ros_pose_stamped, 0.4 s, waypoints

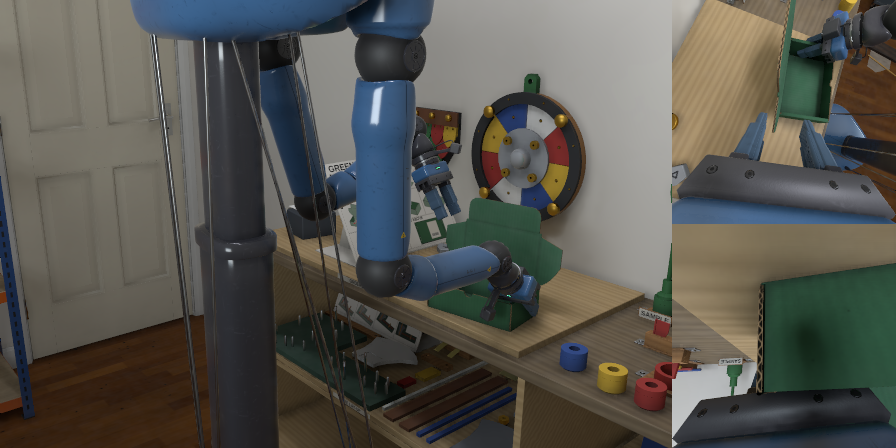R 530 -120 48, 69 17 -70, -31 95 -8, 15. L 492 131 219, 15 -50 -85, -95 -30 1, 47. Base. Camera -583 -1170 685, 48 83 -29, 86 -50 0
right_pose: {position: {x: 0.5304, y: -0.1197, z: 0.0481}, orientation: {x: -0.162, y: 0.908, z: 0.025, w: 0.385}}
right_gripper: {position: 0.0152}
left_pose: {position: {x: 0.4924, y: 0.1309, z: 0.2190}, orientation: {x: 0.776, y: -0.569, z: 0.218, w: 0.163}}
left_gripper: {position: 0.0471}
base: {forward: 0.0000, left: 0.0000, turn_left: 0.000}

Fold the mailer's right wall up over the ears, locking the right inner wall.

right_pose: {position: {x: 0.5343, y: -0.1212, z: 0.0523}, orientation: {x: -0.159, y: 0.906, z: 0.019, w: 0.391}}
right_gripper: {position: 0.0392}
left_pose: {position: {x: 0.5186, y: 0.1023, z: 0.1888}, orientation: {x: 0.761, y: -0.553, z: 0.272, w: 0.203}}
base: {forward: 0.0001, left: 0.0001, turn_left: 0.000}
